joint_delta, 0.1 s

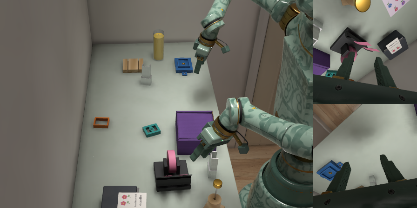R joints 115 60 -114 127 -126 93 -116, 419 -267 163, 16 -6 -98, 42 91 1, 62. L joints 128 58 -125 124 91 -72 34, 496 262 201, 47 -2 -88, 74 55 38, 42. Torso joints 323. Base. Camera 686 1130 1170, -5 -76 -65, -100 6 0

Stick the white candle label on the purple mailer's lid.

R501500500500501501500500 L452534529437458533329500 B500500500
